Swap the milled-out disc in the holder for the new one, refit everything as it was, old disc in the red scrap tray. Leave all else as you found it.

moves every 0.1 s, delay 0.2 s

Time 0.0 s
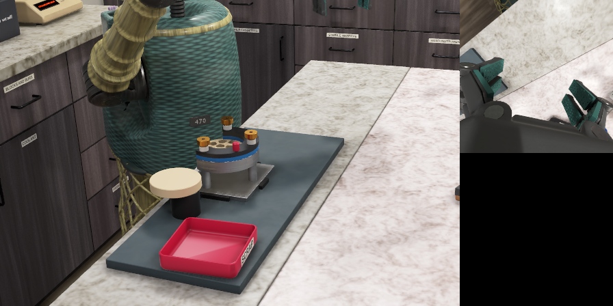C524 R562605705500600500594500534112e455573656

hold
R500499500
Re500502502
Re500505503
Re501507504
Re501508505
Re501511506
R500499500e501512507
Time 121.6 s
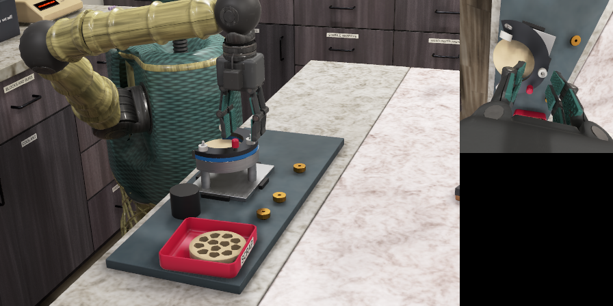C524 R498633586500600500592500461050e393603639

R493500489499501501500
R499500497
hold
R500500501500500500460
R500500500500500500460
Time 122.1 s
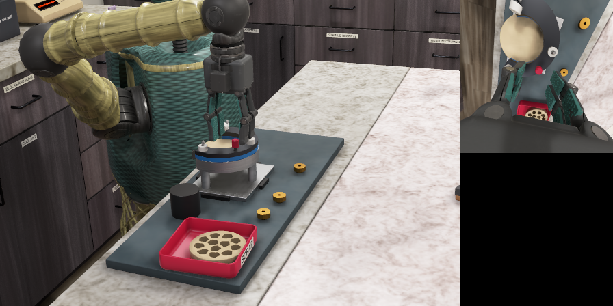C524 R493632579500600500592500460050e393605638

R500500500500500500460
R501500501500500500469
hold
hold
R500500500
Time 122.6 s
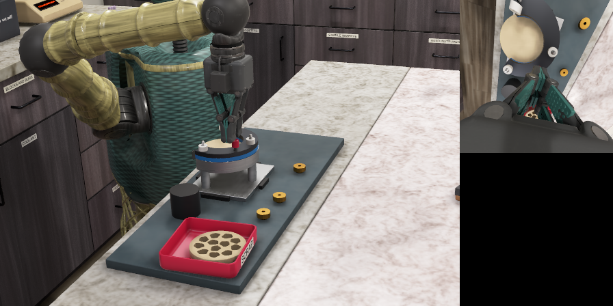C524 R493632579500600500592500460000e393605638

R500503500
R500506500
R500508500
R501509501
R501509501
R501510500
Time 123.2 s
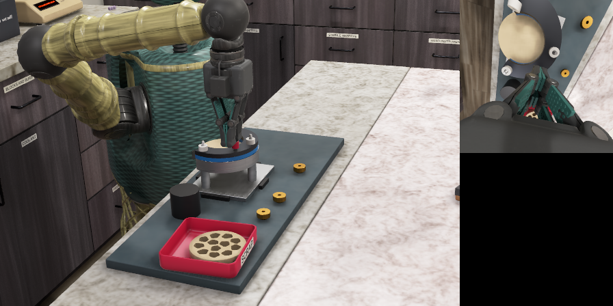C524 R493634579500600500592500460000e392605638

hold
hold
R501496499500497501500
R506484497500493501535
R524477489500485500500
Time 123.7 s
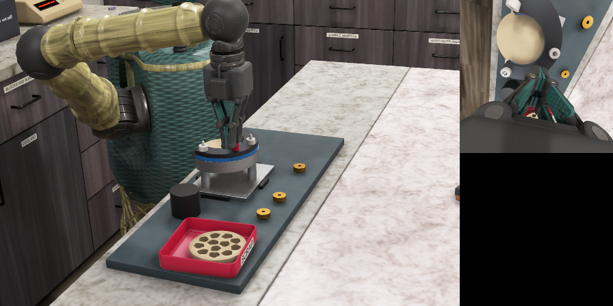C524 R493635579500600500592500461000e392606637

R541483482500477500500
R546510479500471501500
R539535481500469500500
R524550488499472500500
R512553494499475500500
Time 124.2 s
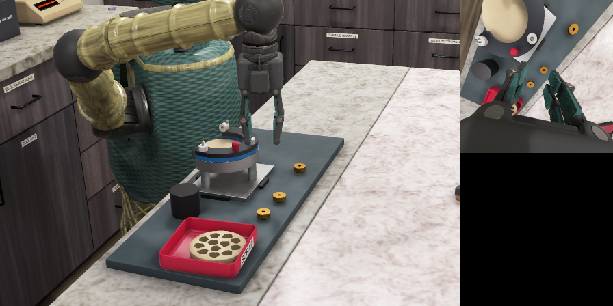C524 R510632572499600501600501498041e411608635

R505542498499482499500
R502528499500489499500
R500514500500494500500
hold
R500500501
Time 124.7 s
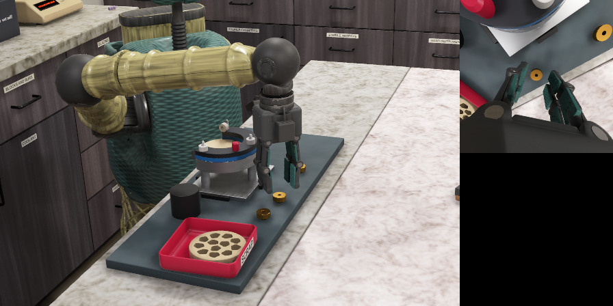C524 R515655569500600500594500534041e413620628

hold
hold
hold
hold
R501488501500502500500
R501476501500508500500
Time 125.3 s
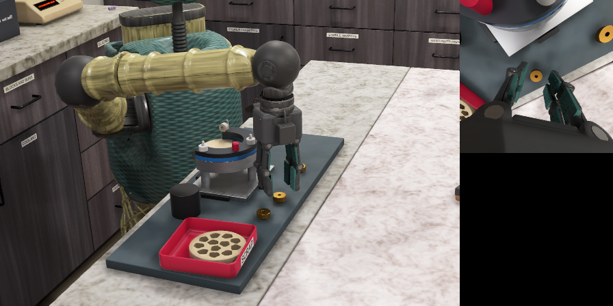C524 R515655569500600500594500534041e413620628

R500468501500527500500e510481511
R499467501500545500500e510477514
R498467502500553500500
R497469504500554500500
R496471506500554500500
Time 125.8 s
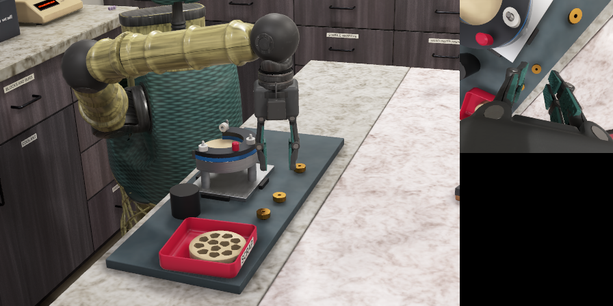C524 R515639570500600500597500475041e417611634

R494473508500554501487
R492478511500553501500
R490483514499552500500
R486488517500550500500e482477518
R483494521500549500500e477477519
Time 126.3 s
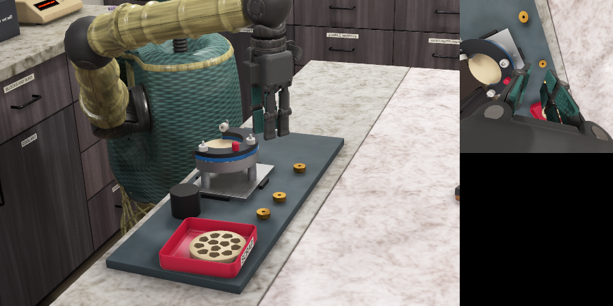C524 R511627574500600500540500408028e417602640

R482498524500548500500e473478520
R480499525500548500500
R480498526500549500500
R480499527501550500500
R480499527501551500500
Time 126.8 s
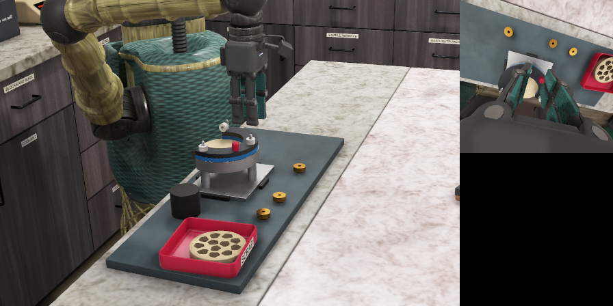C524 R501625585500600499451499413028e404590650

R479500526500552500500e482474533
R480502526500554500500e485473537
R483506523500554500500e491476535
R487512517500552500500e498479532
R492514510501544500500e499488519
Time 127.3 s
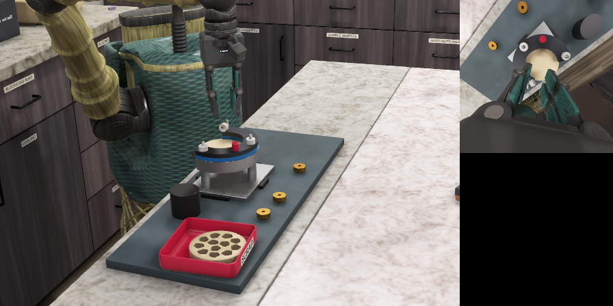C524 R489626600500600500400500493028e392576667

R496512506501531500500e493502499
R499509501500517501500e490509489
R499505499500507501500e492508489
R501501501500502500500e495505493
hold
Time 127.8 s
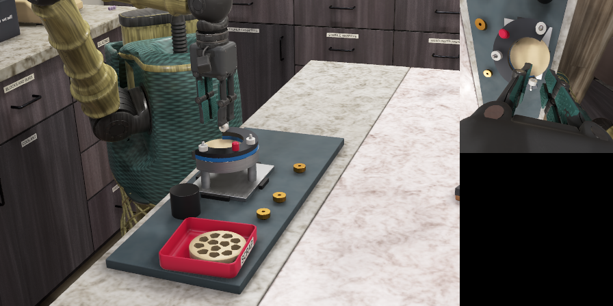C524 R486632603500600500414500551028e387573672

hold
hold
hold
hold
hold
R501505499500498500500e497505494
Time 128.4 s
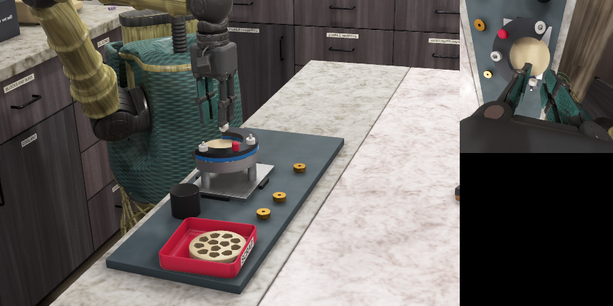C524 R486632603500600500414500552028e387574671

R501510499500495500500e494509488
R500512498e493510487
R501510499e493509489
R501508501e493509490
R501508501e494508491
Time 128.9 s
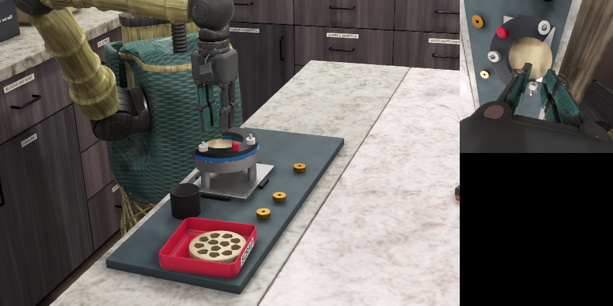C524 R486636603500600500412500548028e385577668

R500505500
hold
hold
hold
hold
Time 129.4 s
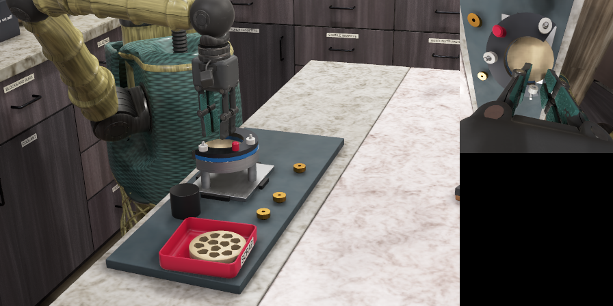C524 R486638603500600500412500548028e383580664

R500500500500500500472
hold
hold
hold
hold
hold
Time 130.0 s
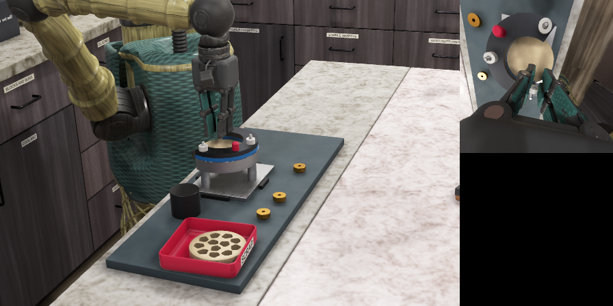C524 R486638603500600500412500548016e383580664

R500495500
R500488500
R501485502497498502500
R501487503492495505500
R502490504486493507500
R502492505480491510500
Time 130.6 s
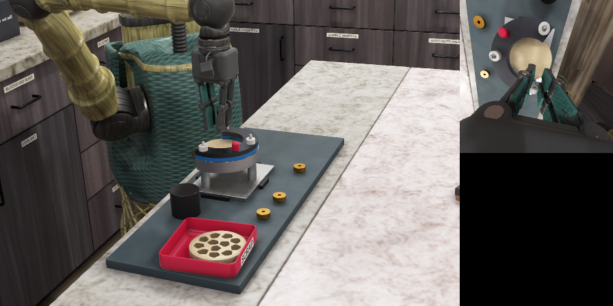C524 R486634603498600497411500546016e383579665

R502493506477489511500
R502493507475488510500
R502494506475488509500e494488524
R501495506475488508500e484501506
R502497505475488507500e477510491
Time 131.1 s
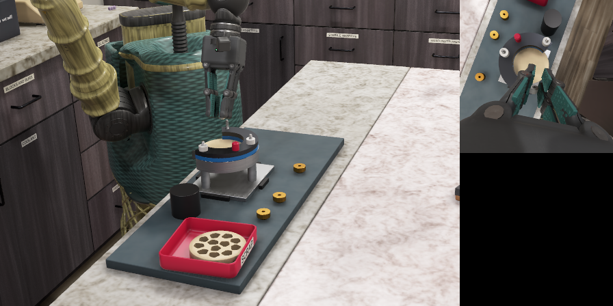C524 R487629606487587452403500526016e385568682

R502498505474488505500e475516482
R503499506474488504500e477515484
R503500506473488503500e480516485
R503501506473489502500e485511491
R503502505473489500500
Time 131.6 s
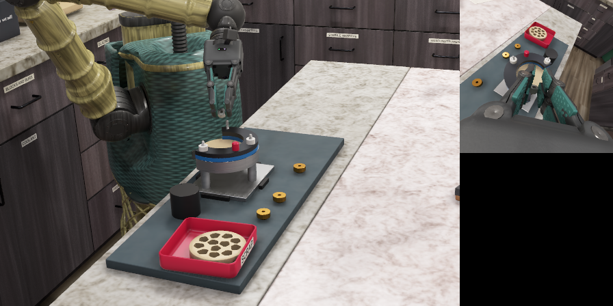C524 R488628609495556418400500506016e375574676

R503502506474489499500
R503502507475489499500
R503502505479490499500
R502502504486493499500
R502501503492497499500
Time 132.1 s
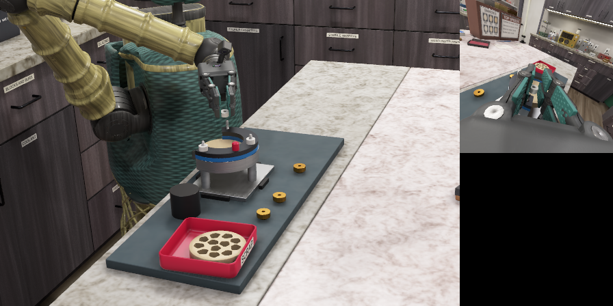C524 R489629612515511402401500485016e370577674

R501500501496499499500
hold
hold
hold
hold
